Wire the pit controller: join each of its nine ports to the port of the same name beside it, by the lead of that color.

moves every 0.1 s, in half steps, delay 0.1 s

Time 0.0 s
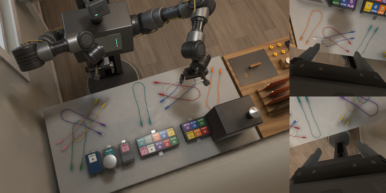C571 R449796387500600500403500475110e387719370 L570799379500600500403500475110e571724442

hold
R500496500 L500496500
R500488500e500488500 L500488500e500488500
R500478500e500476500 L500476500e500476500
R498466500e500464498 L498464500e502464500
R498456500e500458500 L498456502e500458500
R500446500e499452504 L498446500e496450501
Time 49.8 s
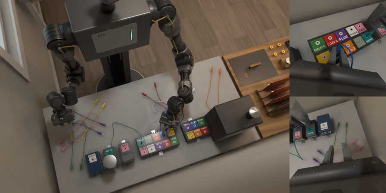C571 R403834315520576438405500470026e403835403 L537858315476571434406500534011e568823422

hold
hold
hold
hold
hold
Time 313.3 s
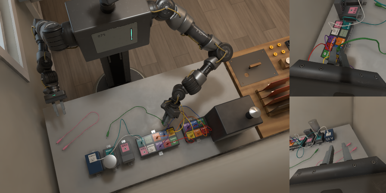C571 R390829338529534411405500469026e358801462 L537837324469572438449543575011e606778409

L574514408519430552500
L553546438515444542500
L525574469509460529500
L507578493505476517500
L500560500501486508500
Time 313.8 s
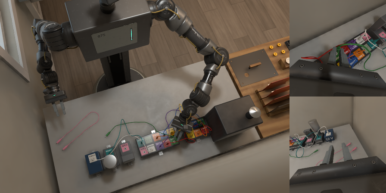C571 R390829338529534411405500469026e358801462 L552847305475571434407503538011e600786405

L498542502
L496530503
L498518502500500500500
hold
L500506500
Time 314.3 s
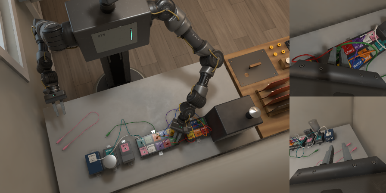C571 R390829338529534411405500469026e358801462 L552855305476570433406501534011e598790406

hold
hold
L500512500e499498494
L500518500
L500524500
L500528500
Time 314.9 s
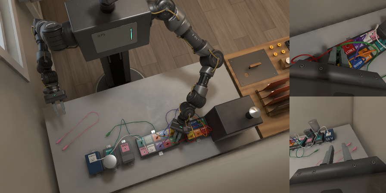C571 R390829338529534411405500469026e358801462 L552856305476570433406500534011e598790405

L500530498
L500534498
hold
hold
hold
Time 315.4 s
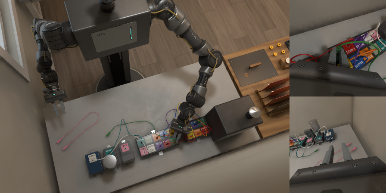C571 R390829339529534411405500469026e358801462 L552858305476569432406500534011e597791406

hold
hold
L500510498
L500498498
L500496498
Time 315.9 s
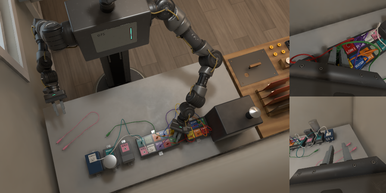C571 R390829338529534411405500469026e358801462 L552858305476570432406501534011e597790405

hold
hold
hold
hold
L500498498500500500510
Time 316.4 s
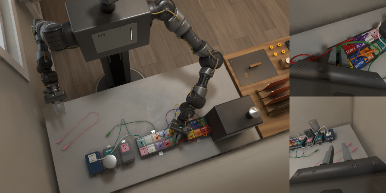C571 R390829338529534411405500469026e358801462 L552858305476571434406500534011e597790405

L500498498500500500515
L500500498
L500500498498500500500
hold
hold
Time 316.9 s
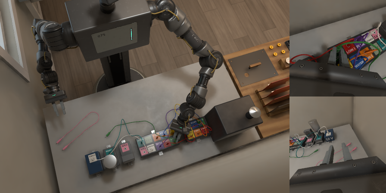C571 R390829338529534411405500469026e358801462 L552858305476571433406500534019e597790405

L498502502
L499498506
L503482518
L510462533500502498500
L516428544497508494500
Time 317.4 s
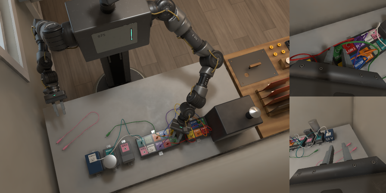C571 R390829338529534411405500469026e358801462 L553856307476571433406500534025e600789408

L512406549496518487500
L482412539489538469500
L445442525484556454500e513460484
L413476513481568444500e491480461
L397496505478572443500e475496447
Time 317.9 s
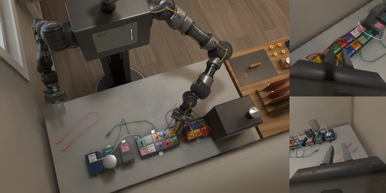C571 R390829338529534411405500469026e358801462 L550839316474571434419521554026e607779411

L392510506476574443500e466508445
L393510506474574443500e462508442
L393510506472572444500e457508440
L391508504472574444500
L389508504473572446500
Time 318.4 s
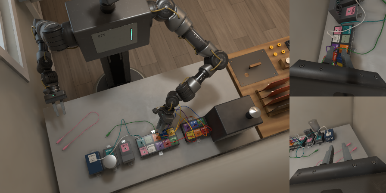C571 R390829338529534411405500469026e358801462 L521840318468571437492564576026e596780394

L387508505471574446500
L388508507469574446500
L388508507467574447500e430490431
L388508507467574447500
L388508507467572449500
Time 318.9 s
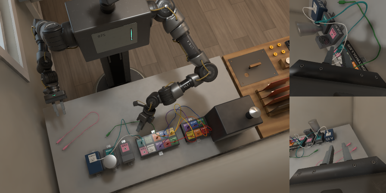C571 R390829338529534411405500469026e358801462 L496842319463571440558568545026e583780381

L386508507465572449500
L388508509463572449500
L388514511463572449500
L396522509463572451500e398472448
L418550510466566455500e409486465
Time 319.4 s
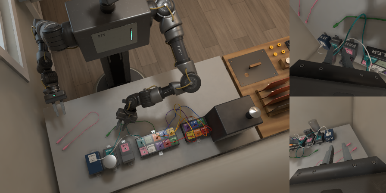C571 R390829338529534411405500469026e358801462 L465845321457571444590532472026e555774363

L446576507469558463500e424504482
L472580505477544471500
L492562503485528482500
L500536502493512493500
hold
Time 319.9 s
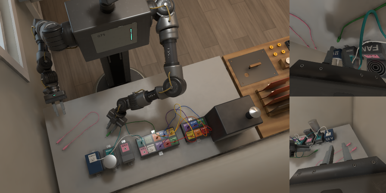C571 R390829338529534411405500469026e358801462 L455861323454571446576500435026e543777361

hold
L500500502500500500500
hold
hold
hold
L490520488
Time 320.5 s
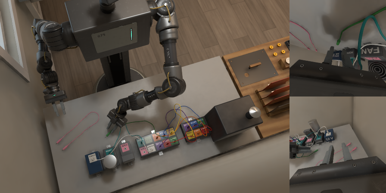C571 R390829338529534411405500469026e358801462 L455861323454571446576500435026e543777361

L480538475e474536513
L477548473e473552521
L485538482
L494524491
L499508496
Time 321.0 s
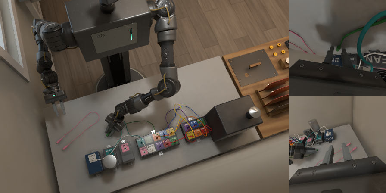C571 R390829338529534411405500469026e358801462 L451870318454571446576500435026e537786364

hold
L500500502500500500474
hold
L500500500
hold
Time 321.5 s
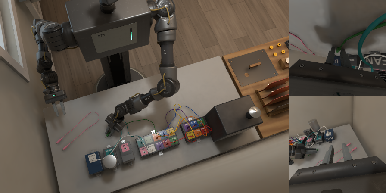C571 R390829338529534411405500469026e358801462 L451870318454571446576500435012e537786364

hold
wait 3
L500478500
L500456500
L500442500
L502446500
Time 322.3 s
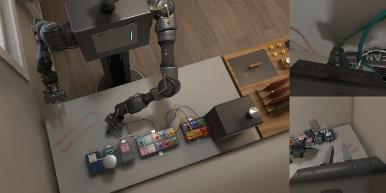C571 R390829338529534411405500469026e358801462 L451866318454571446576500435011e538783363

L500466500
L500486500
hold
hold
L504496524505492505500
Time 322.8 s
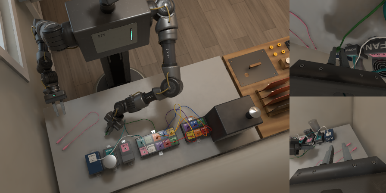C571 R390829338529534411405500469026e358801462 L451859318454571446576500435011e540779361

L506492548510482511500
L508490572514472514500
L511488579517468517500
L523486585520460521500
L536484583522454525500
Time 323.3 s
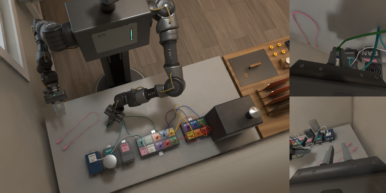C571 R390829338529534411405500469026e358801462 L453857332457572445586514451011e548786367

L565482572527444530500
L592480555528434534500
L622480536529426538500e605542584
L640478523529422542500e611532595
L648478514527420542500e612518597
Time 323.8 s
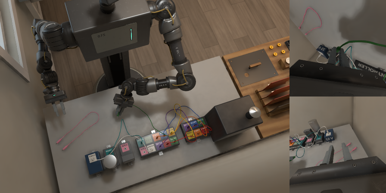C571 R390829338529534411405500469026e358801462 L474852347467574442589545508011e571798385

L646480514525420542500e598506591
L645480516523418543500e593488584
L643480518521418543500e588472574
L641480521518416544500e585460571
L640482525516416544500e581450572
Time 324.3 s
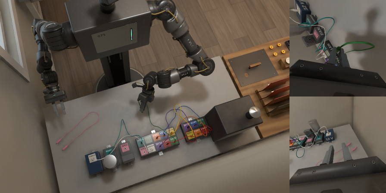C571 R390829338529534411405500469026e358801462 L511846351481577439539563567011e594794406

L636482526512414545500
L635480528509412543500
L629482529505414544500
L628480527501414542500
L627484517499412543500
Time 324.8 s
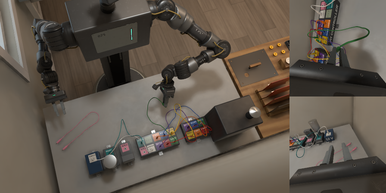C571 R390829338529534411405500469026e358801462 L544841358497578437460557572011e612781427

L620482504495414541500
L615486487491412542500
L608488470487414541500
L603490448482414539500e507476491
L600494432478414538500e501486471
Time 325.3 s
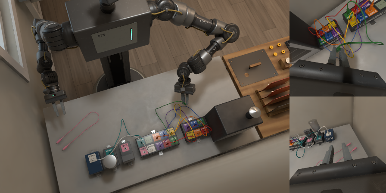C571 R390829338529534411405500469026e358801462 L573837355517576437407534516011e617771435

L594496417476416537500e492502455
L585498413475422535500e485516450
L563498427478440528500e484516456
L544498448483458519500
L522498474489478508500
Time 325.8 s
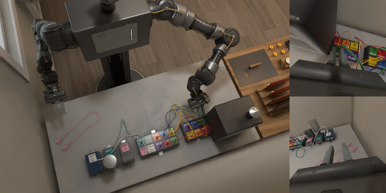C571 R390829338529534411405500469026e358801462 L593837337534572440411506456011e615772426

L507498491
hold
hold
hold
hold
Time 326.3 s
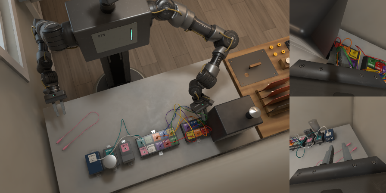C571 R390829338529534411405500469026e358801462 L595837334538570440415500447011e614773424

L498504500
L500520500
L500542500
L502558500
L500564500
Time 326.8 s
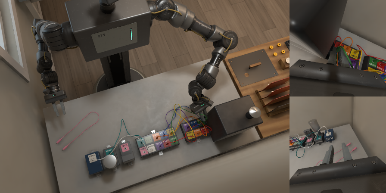C571 R390829338529534411405500469026e358801462 L595840334538570440415500447011e614775425

L500558500
L500548500
L500536500
L500528500e495506493
L500516500
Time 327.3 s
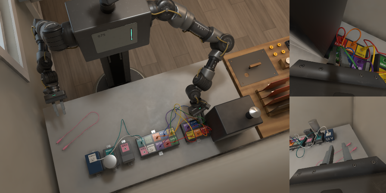C571 R390829338529534411405500469026e358801462 L595854334538570440415500447011e611781426

hold
hold
hold
L500494500502492502500
L500488500502484502500
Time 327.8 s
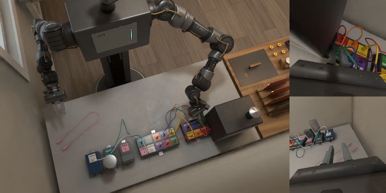C571 R390829338529534411405500469026e358801462 L595856334538570440416500446011e611781424

L502486500500478500500
L504492497500478498500
L507500493500484500500
L513502492
L511500494
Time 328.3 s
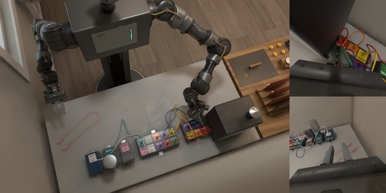C571 R390829338529534411405500469026e358801462 L596854333546571447425500434011e608785422

L504498497
L494498503
L489500506
L489500508
L491500508
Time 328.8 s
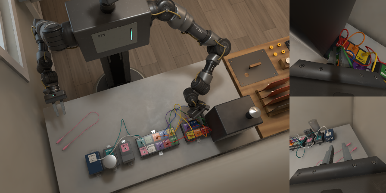C571 R390829338529534411405500469026e358801462 L596854333546571447425500434011e608785422

L495504505
L498508502
L500510500
L500508500
L500508500
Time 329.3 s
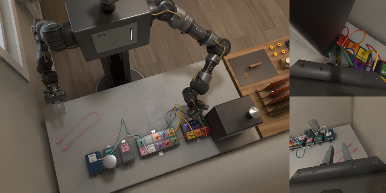C571 R390829338529534411405500469026e358801462 L595855334546571446425500434011e608785422

hold
hold
hold
L500494500
L500486500
L500474500
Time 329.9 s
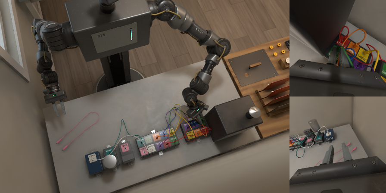C571 R390829338529534411405500469026e358801462 L595856334546571447424500434011e608785422

L498470502e504494499
L498470500
L500472498
L502482500
hold
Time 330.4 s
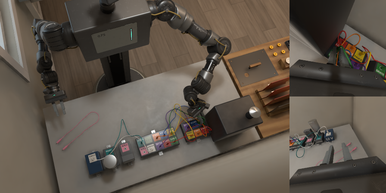C571 R390829338529534411405500469026e358801462 L595849334546571447424500434011e608785422

L500498500
hold
hold
L509506494
L517514491
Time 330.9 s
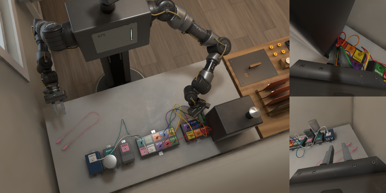C571 R390829338529534411405500469026e358801462 L596848333546571447424500434011e608785422

L515526493
L502534500
L486526511
L473510519
L467502524
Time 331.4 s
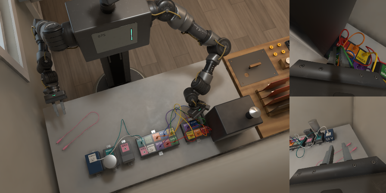C571 R390829338529534411405500469026e358801462 L596854334546571447425500434011e608785422

L466500524
L465500518
L465500512
L480500503
L501500496e501494492
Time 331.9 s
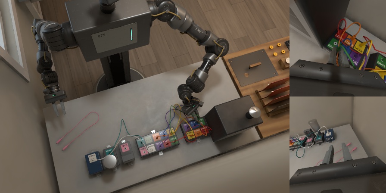C571 R390829338529534411405500469026e358801462 L587854338546571447424500434011e606789423

L524500488
L537500482
L537500482
L532498483
L518498489
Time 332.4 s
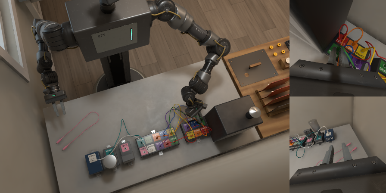C571 R390829338529534411405500469026e358801462 L595854334546571447425500434011e608785422

hold
hold
hold
L496492503500494500500
L496482503500488500500
L498478500500484500500
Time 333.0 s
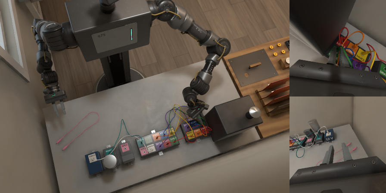C571 R390829338529534411405500469026e358801462 L595853334547571448426500433011e608786422

L503482495500484498500
L511490490
L518498485
L518506487
L509516494
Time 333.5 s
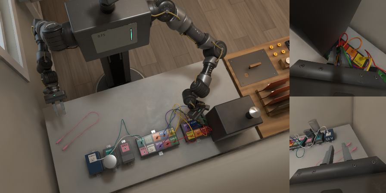C571 R390829338529534411405500469026e358801462 L597850332552570452432500427011e604790420

L502520500
L500518500
hold
L498504500
L493500505
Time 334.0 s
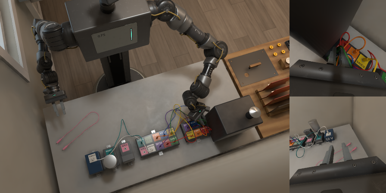C571 R390829338529534411405500469026e358801462 L598854332552570452432500427011e605789419

L486502511e498502500
L480500515e499504504
L477500518e497508507
L475500520e494514511
L473500521e491516510
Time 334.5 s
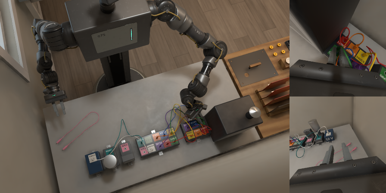C571 R390829338529534411405500469026e358801462 L593854335552570452432500427011e604791420

L469500519e489522508
L464500516e485526507
L464500512e481530505
L467500508e478528504
L478500504e484520501
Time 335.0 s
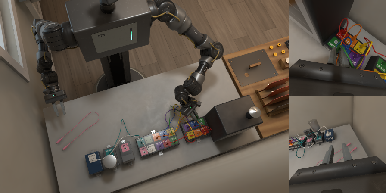C571 R390829338529534411405500469026e358801462 L585854339552570452432500427011e600797422

L488500502e492510499
hold
L502500500
L515500495
L533500488
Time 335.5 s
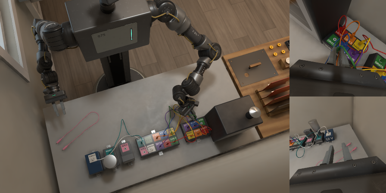C571 R390829338529534411405500469026e358801462 L584854339552570452432500427011e599798422

L543500481
L547500478
L541498479500500502500
L532498484
L519498491
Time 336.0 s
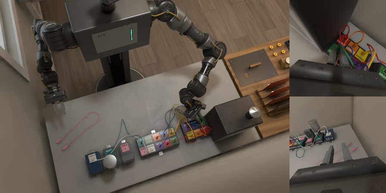C571 R390829338529534411405500469026e358801462 L594854334552571452432500427011e604790420

hold
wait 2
L500502500
L500506500
L500510500
L500510500
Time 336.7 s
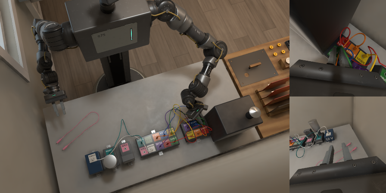C571 R390829338529534411405500469026e358801462 L595854334552571452432500427011e604790420

L500508500
hold
hold
hold
L500490500
L500476500e498502502
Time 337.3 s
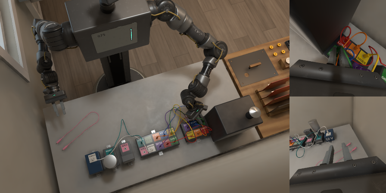C571 R390829338529534411405500469026e358801462 L595856334552571452432500427011e605789419

L497462505e495510505
L495456509
L498458523502508502500
L504466536505516505500
L507484552509522507500
